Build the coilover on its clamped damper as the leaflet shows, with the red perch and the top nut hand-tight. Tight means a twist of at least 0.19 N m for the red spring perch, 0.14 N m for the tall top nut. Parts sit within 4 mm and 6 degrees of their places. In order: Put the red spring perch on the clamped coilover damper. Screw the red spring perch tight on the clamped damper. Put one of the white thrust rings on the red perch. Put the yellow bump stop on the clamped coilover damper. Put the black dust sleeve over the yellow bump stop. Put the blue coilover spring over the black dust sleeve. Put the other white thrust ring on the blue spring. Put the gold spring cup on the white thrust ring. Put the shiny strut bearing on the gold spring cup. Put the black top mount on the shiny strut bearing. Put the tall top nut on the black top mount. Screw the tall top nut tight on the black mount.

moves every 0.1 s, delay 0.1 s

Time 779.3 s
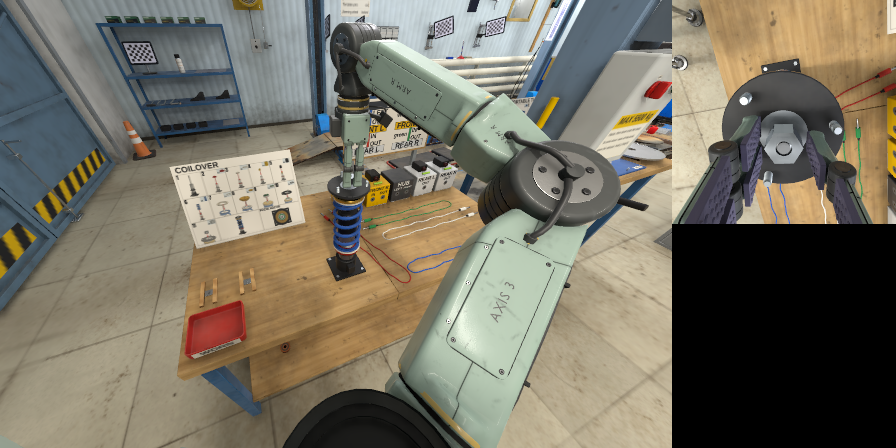C541 R509565375500600500473500596037e558535305 E517541

R500500501500439500500
R500500500500439499500
R500500500500440499500e500504502
R499500500500439500500
R500500500500439500500e500499499
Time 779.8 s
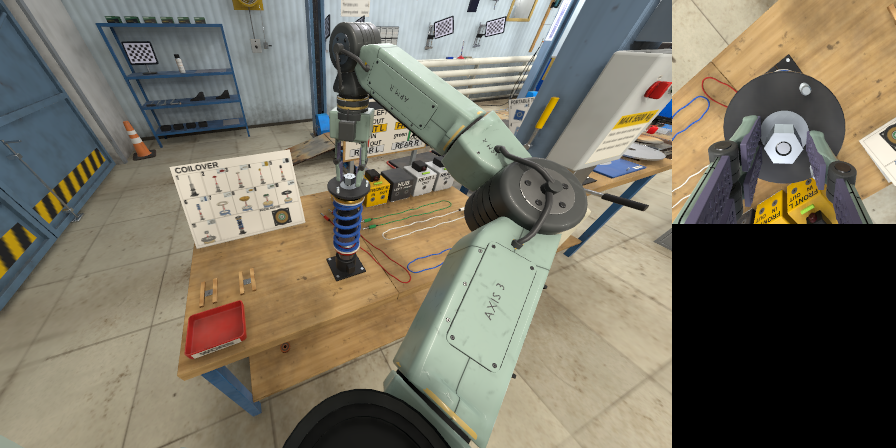C541 R509565375500600500402500520037e559540309 E517541

R500501500500439500500
R500500500500440500500e500502501
R499500500500439500500e500498499
R500500500500439500500
R500500499500439500500e501497497
